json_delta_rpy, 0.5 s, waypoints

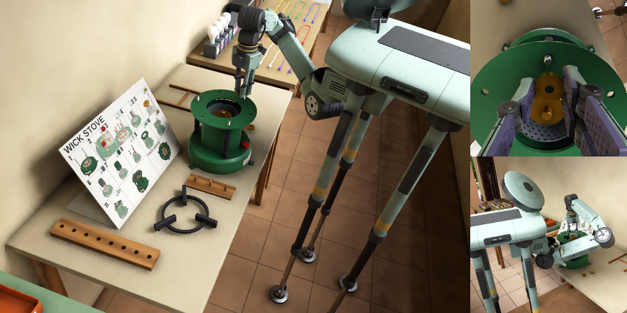R 467 179 265, 1 0 -100, -98 19 -1, 27. Base. Camera -123 1125 959, 39 -63 -67, -80 -60 10

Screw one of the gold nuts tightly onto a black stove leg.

{"arm": {"position": {"x": -1.9, "y": -13.6, "z": -0.6}, "rotation": {"roll": 0.0, "pitch": -0.1, "yaw": -0.1}, "grip": 0.00}, "base": {"forward": 0.0, "left": 0.1, "turn_left": 0.0}}
